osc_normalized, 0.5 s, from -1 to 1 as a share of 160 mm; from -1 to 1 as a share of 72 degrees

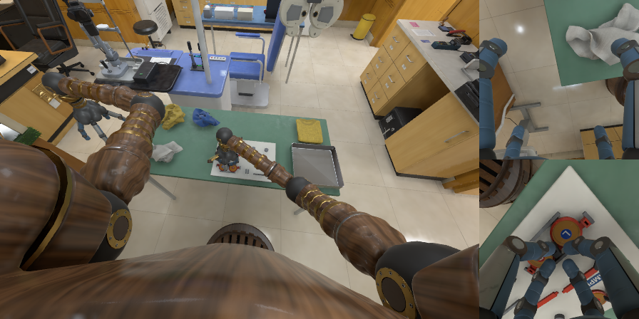R 561 160 45, -1 0 -100, 100 2 -1, 23, tips 0 -22 178, 23 0 178, 0 21 178, -21 0 178. L 553 805 260, 0 0 -100, 59 -81 0, 195, tips 0 110 179, 110 0 179, 0 -110 179, -110 0 179. Camera 103 14 945, 48 7 -87, 15 -99 0

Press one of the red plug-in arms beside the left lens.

[0.280, 0.012, 0.149, -0.002, 0.000, -0.361, 0.69, 0.000, 0.022, 0.001, -0.022, 0.000, 0.005, 0.000, 0.000, 0.000, 0.017, 0.000, 0.002, -0.007, -0.007, 0.008, 0.000, 0.000, 0.000, -1.00, 0.000, 0.000, 0.000, 0.000, 0.000, 0.000, 0.000, 0.000, 0.000, 0.000, 0.000, 0.000]
